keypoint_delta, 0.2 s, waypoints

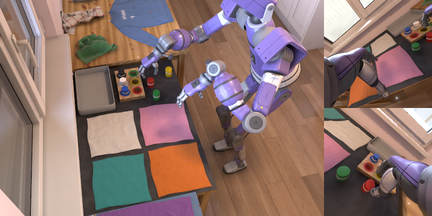R -77 1312 1298, 0 100 0, -96 0 -28, 52, tips 15 13 125, 23 80 125, 6 81 126, -10 40 66. L 132 1211 1025, 0 100 0, 96 0 28, 96, tips 15 12 123, 21 -106 124, 4 -106 125, -12 -107 122. Base. Camera 1392, 0 78 63, 100 1 0

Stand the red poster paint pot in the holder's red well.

R504533499506499500497500498i500500500r500500500 L500500500
